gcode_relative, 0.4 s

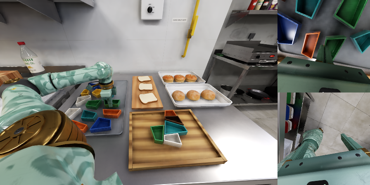R 348 -329 1088, 0 0 -100, -1 -100 0, 110. L 315 515 919, 0 -1 -100, 58 81 0, 3. Base. Head 50 34. Camera 161 69 1302, 53 64 -56, 77 -64 0

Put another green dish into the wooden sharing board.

T2 G91 G1 X37.3 Y-45.8 Z44.6 A0.1 B0.2 C19.0 S0.2
